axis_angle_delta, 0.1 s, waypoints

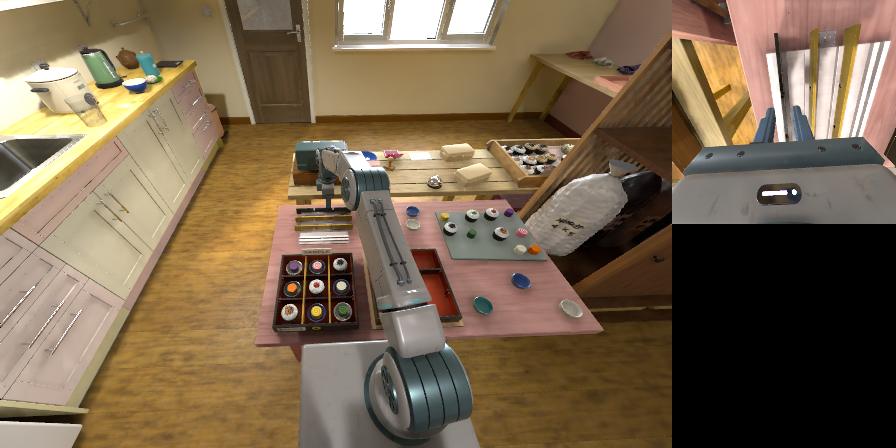R 745 139 872, 0 0 -100, -100 2 0, 24. Base. Camera 2 146 1570, 66 -4 -75, -5 -100 0

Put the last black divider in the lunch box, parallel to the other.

position: 0.0 0.0 -3.4; rotation: 0.96 0.25 -0.13 0.4
base: 0.0 0.0 0.0
